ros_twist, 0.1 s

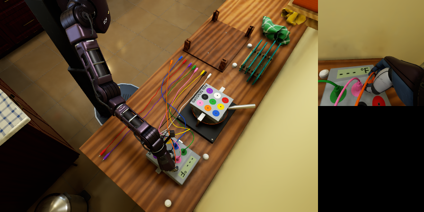R 517 -606 96, 40 14 -91, 34 -94 0, 13, tips 13 22 105, 13 57 105, 5 37 65, -8 33 56, -18 33 50. Base. Camera 475 -764 942, -7 46 -89, 99 12 -2

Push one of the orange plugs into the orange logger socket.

twist: {linear: {x: 0.027, y: 0.011, z: -0.005}, angular: {x: 0.00, y: 0.00, z: 0.00}}
gripper: {position: 0.013}
thumb: {thumb_x: 0.000, thumb_y: 0.000, thumb_z: 0.000}
index: {index_x: 0.000, index_y: 0.000, index_z: 0.000}
middle: {middle_x: 0.000, middle_y: 0.000, middle_z: 0.000}
ring: {ring_x: 0.000, ring_y: 0.000, ring_z: 0.000}
little: {little_x: 0.000, little_y: 0.000, little_z: 0.000}
cmd_vel: {linear: {x: 0.000, y: 0.000}, angular: {z: 0.00}}
